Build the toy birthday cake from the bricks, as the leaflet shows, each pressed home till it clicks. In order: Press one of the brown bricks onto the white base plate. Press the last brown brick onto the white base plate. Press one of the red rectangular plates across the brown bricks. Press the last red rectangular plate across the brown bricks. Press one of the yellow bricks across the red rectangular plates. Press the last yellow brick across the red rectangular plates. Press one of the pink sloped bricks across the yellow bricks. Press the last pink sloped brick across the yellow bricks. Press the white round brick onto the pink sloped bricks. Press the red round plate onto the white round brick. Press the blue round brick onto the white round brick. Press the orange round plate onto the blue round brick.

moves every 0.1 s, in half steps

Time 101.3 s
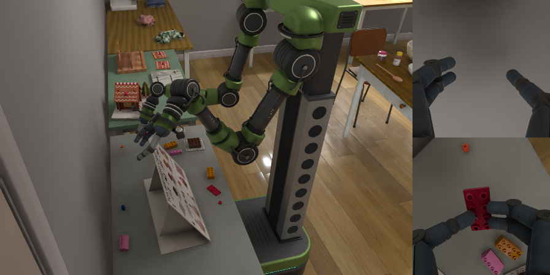C536 R420749604473596506534504594014t500484629i512515630m488516631e527706624 L445670471431571484516494402070t500544645i512457646m488457646e533699509

R506498495498518504500
hold
hold
hold
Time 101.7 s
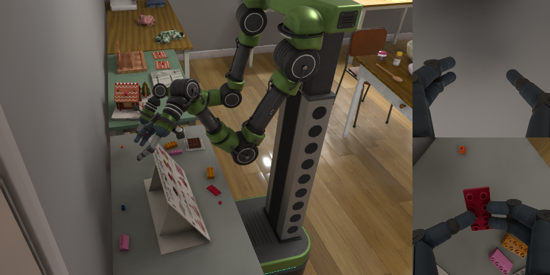C536 R420749603472596507541505591014t500484629i512515630m488516631e529706624 L445670471431571484516494402070t500544645i512457646m488457646e533699509

R503498500501500502500
hold
B499503497
B495510487
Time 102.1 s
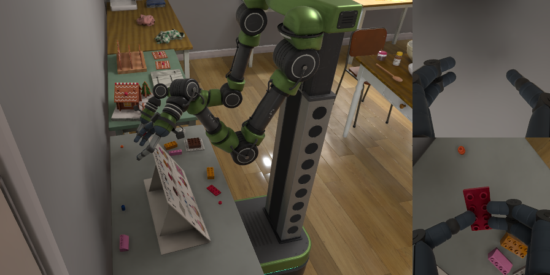C536 R421749604471595508542505591014t500484629i512515630m488516631e530706623 L445670471431571484516494401070t500544645i512457646m488457646e533699508

B489522472
B484533458
B481543446
B478550438
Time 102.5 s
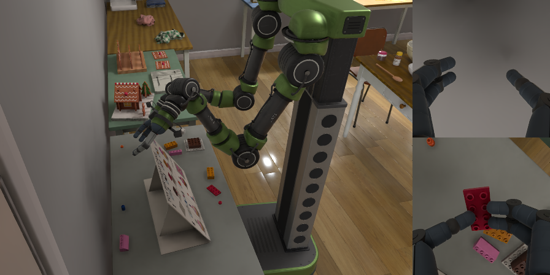C536 R437749612473595512554505584014t500484629i512515630m488516631e545707617 L442669477429571494502494400070t500544645i512457646m488457646e534699503

B476555432
B476557429
B477557429
B478553432
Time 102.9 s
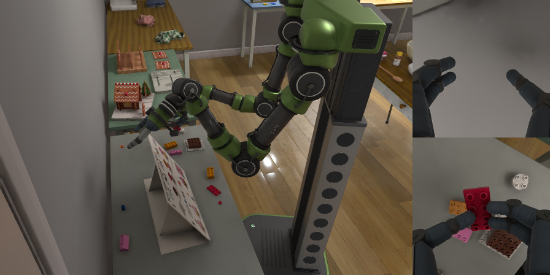C536 R463749619476595518571505570014t500484629i512515630m488516631e569706601 L439670486430571510480494402070t500544645i512457646m488457646e534699492

B479547439
B482540449
B486531461
B491520475
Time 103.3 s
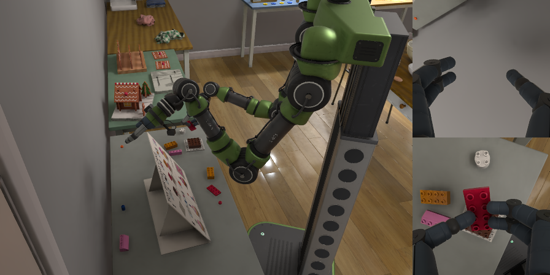C536 R479749620478595521580505560014t500484629i512515630m488516631e584706586 L438670491432571519467494406070t500544645i512457646m488457646e533699484

B496508489
hold
hold
hold
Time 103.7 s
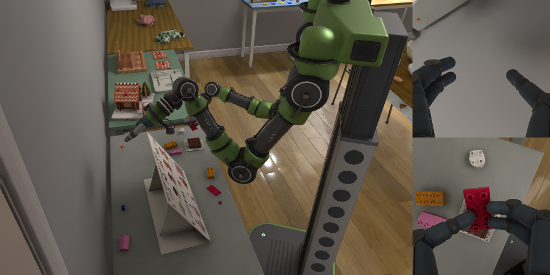C536 R481750622479595521581505558014t500484629i512515630m488516631e586706585 L437670494432571520466494406070t500544645i512457646m488457646e532699483

hold
hold
hold
hold
